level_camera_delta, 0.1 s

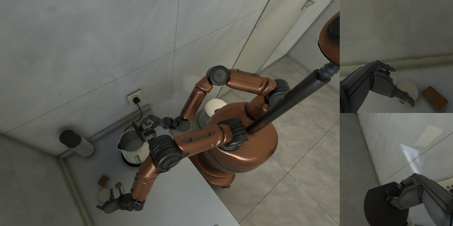R -95 733 299, -75 -3 -66, -57 -48 67, 3, tips 13 28 104, 14 50 105, 6 37 55, -8 35 49. L -276 946 7, -56 70 44, 61 0 79, 55, tips 13 6 104, 13 -86 105, 5 -36 62, -8 -34 55. Camera 1016, 4 89 46, 100 -5 0

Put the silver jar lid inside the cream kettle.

R499501500500500500497t497505498i500496498m500501499r500501499 L493523505500500500490t500488502i500512502m500500499r500500499
